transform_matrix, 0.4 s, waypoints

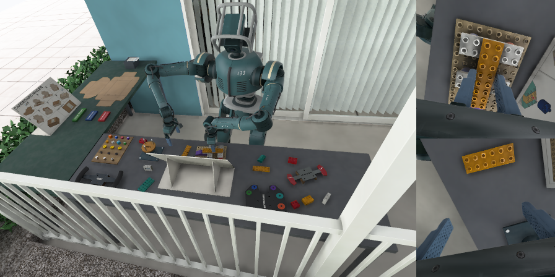R 406 -291 93, 0 0 -100, 99 15 0, 110. L 371 -28 61, 0 -1 -100, 93 37 0, 30. Base. Camera 1177 515 1129, -57 -41 -71, -46 88 -13
right matrix: -0.151 0.989 -0.003 0.406 0.989 0.151 -0.002 -0.291 -0.001 -0.003 -1.000 0.093; gripper: 0.110
left matrix: -0.366 0.931 -0.001 0.371 0.931 0.366 -0.011 -0.028 -0.010 -0.005 -1.000 0.061; gripper: 0.030
base: 0.000 0.000 0.000

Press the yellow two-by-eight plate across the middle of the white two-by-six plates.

right matrix: -0.151 0.989 -0.003 0.406 0.989 0.151 -0.002 -0.291 -0.001 -0.003 -1.000 0.092
left matrix: -0.365 0.931 -0.003 0.382 0.931 0.365 -0.009 -0.056 -0.008 -0.006 -1.000 0.062; gripper: 0.011
